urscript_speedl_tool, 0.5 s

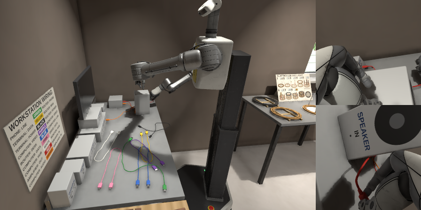R -46 706 1655, -33 84 44, -80 0 -60, 1, tips 16 38 134, 17 61 135, 7 49 68, -11 46 60. L -134 518 1482, 11 99 9, 59 0 -80, 13, tips 15 -30 134, 16 -71 135, 7 -47 80, -11 -43 72. Base. Camera 776, 1 42 91, 100 -1 0

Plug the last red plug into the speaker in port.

speedl(in_tool([0.037, 0.021, -0.072, -0.41, -0.01, -0.62]), a=5) # right
rq_move(255) # right
set_thumb([0.000, 0.016, -0.007]) # right
set_index([0.002, -0.014, -0.008]) # right
set_middle([0.000, 0.000, 0.000]) # right
set_ring([0.000, 0.000, 0.000]) # right
speedl(in_tool([0.000, 0.000, 0.000, 0.00, 0.00, 0.00]), a=5) # left
rq_move(223) # left
set_thumb([0.000, 0.000, 0.000]) # left
set_index([0.000, 0.000, 0.000]) # left
set_middle([0.000, 0.000, 0.000]) # left
set_ring([0.000, 0.000, 0.000]) # left
set_base([0.000, 0.000, 0.000])
